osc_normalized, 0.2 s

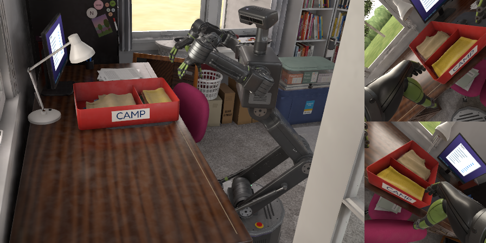R 410 -295 265, 0 1 -100, 96 26 0, 90, tips 15 -6 124, 21 100 125, 4 99 125, -13 100 122, -28 100 105. L 355 -54 262, 0 0 -100, -99 -11 0, 90, tips 15 6 124, 21 -99 125, 4 -99 125, -13 -100 122, -27 -96 106. Base. Camera 388 1843 956, 0 -89 -45, -100 -2 5

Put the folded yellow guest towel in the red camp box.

done
